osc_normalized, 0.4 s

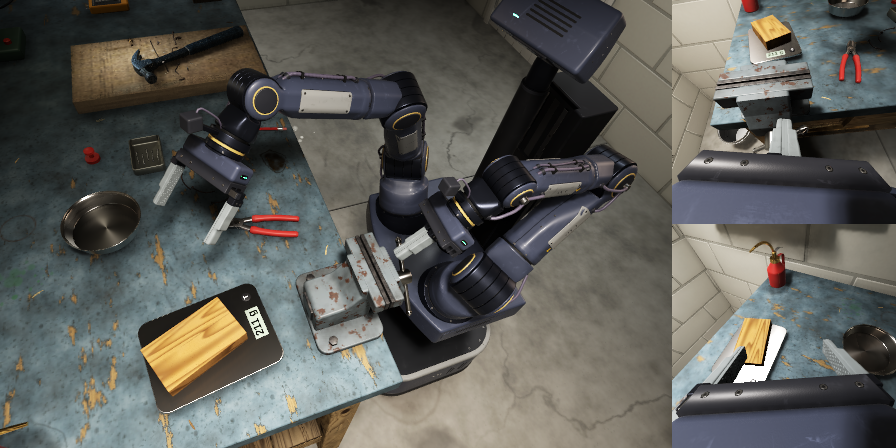R 628 37 198, 65 41 -64, 53 -85 0, 110. L 274 155 101, 77 1 -64, -13 -98 -16, 0. Camera 586 495 772, -26 -53 -81, -94 34 8

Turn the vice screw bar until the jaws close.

[0.000, -0.004, 0.000, 0.000, 0.000, 0.000, -1.00, 0.011, -0.181, -0.176, 0.000, 0.000, 0.000, 0.99]
